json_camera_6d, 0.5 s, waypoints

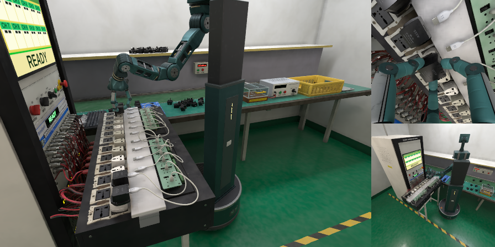R -343 -85 1027, -6 92 40, 75 30 -59, 36, tips 0 -27 152, 21 12 151, -24 14 152. Base. Camera 540, -2 -91 -41
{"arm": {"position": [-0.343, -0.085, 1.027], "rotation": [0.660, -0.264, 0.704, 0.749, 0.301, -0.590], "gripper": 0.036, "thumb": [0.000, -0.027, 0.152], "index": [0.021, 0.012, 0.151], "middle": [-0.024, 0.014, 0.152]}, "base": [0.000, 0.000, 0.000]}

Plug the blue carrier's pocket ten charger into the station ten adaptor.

{"arm": {"position": [-0.342, -0.077, 1.031], "rotation": [0.660, -0.264, 0.704, 0.749, 0.301, -0.590], "gripper": 0.021, "thumb": [-0.001, -0.003, 0.141], "index": [0.005, 0.003, 0.143], "middle": [0.002, -0.009, 0.134]}, "base": [0.000, 0.000, 0.000]}
